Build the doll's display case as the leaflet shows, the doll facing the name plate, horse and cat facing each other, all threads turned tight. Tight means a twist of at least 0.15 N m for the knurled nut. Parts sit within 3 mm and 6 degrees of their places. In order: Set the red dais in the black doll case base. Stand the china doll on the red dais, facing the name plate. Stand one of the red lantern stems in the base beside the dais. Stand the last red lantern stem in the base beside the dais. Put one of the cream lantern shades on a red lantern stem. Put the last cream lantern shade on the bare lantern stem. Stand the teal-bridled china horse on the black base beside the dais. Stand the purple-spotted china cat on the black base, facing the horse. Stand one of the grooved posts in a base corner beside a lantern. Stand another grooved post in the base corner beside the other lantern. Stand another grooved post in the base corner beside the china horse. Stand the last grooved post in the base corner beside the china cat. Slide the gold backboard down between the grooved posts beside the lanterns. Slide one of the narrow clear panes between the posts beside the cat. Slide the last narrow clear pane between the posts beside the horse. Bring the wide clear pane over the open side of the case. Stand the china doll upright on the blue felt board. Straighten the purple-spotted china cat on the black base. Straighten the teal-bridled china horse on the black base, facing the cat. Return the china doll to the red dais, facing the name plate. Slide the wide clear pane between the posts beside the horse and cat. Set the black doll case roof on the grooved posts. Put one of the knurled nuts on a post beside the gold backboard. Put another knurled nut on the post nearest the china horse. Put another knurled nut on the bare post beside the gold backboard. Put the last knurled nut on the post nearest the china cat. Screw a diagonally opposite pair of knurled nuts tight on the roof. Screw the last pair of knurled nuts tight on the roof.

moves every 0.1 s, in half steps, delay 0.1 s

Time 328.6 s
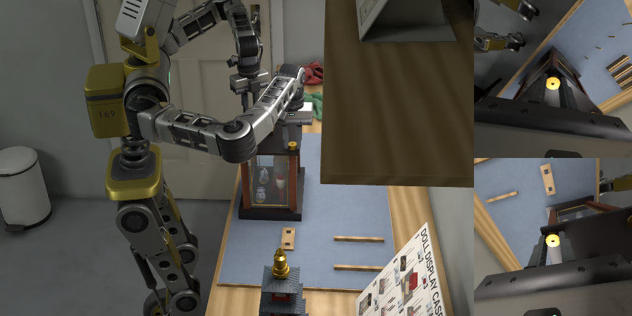C533 R524731623500600500403500524023e487687562 L496732678500600500595500531023e482668748

R500500498500602500500 L499500496500602500500
R500500498500602500500 L499500496500602500500
R500500498500602502500e498490500 L498500496500602500500e504510499
R500500498500602502500 L498500496500602500500
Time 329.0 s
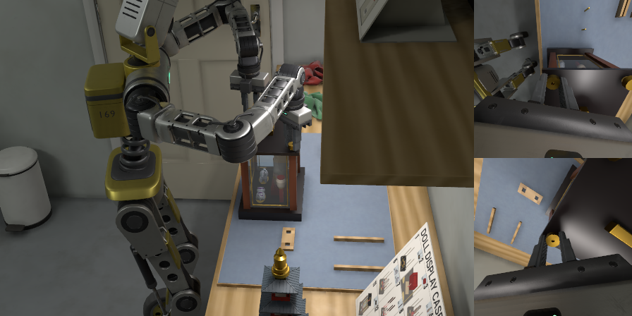C533 R524732623500600500448500586023e487687562 L496732678500600500590500456023e483672748

R500500498500602500500 L498500496500604500500
R500500498500602500500 L498498496500604500500e502510502
R500500498500602500500 L498498498500602500500
R500500498500602500500 L498498498500602500500
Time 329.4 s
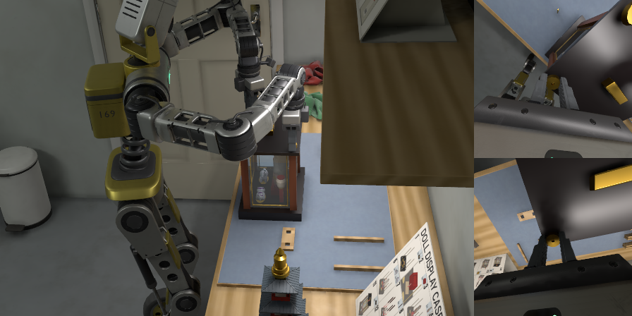C533 R524732623500600500533500594023e487686562 L496732678500600500523500403023e483675748

R500500498500602500500 L498498498500602500500
R500500498500602500500 L498498498500602500500e502508500
R500500498500604500500 L498498498500602500500
R500500498500596500500 L498498498500596500500
